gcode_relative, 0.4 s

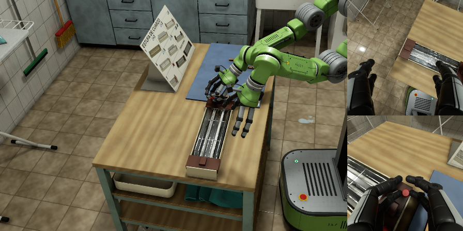R 602 25 84, 69 24 -68, 33 -94 1, 6, tips 18 -13 146, 18 9 145, -18 16 146, -18 -14 146. L 504 400 274, 43 8 -90, 21 -98 1, 126, tips 18 74 147, 18 -74 147, -18 -74 147, -18 74 147. Base. Camera 527 1486 1246, 13 -75 -65, -99 -9 -10

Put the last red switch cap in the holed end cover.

T1 G91 G1 X0.0 Y0.0 Z0.0 A0.0 B0.0 C0.0 S24.8
T1 M100 (thumb) 0.0 -4.9 0.5
T1 M100 (index) 0.0 6.4 1.0
T1 M100 (middle) 0.0 5.5 0.5
T1 M100 (ring) 0.0 -6.8 1.0
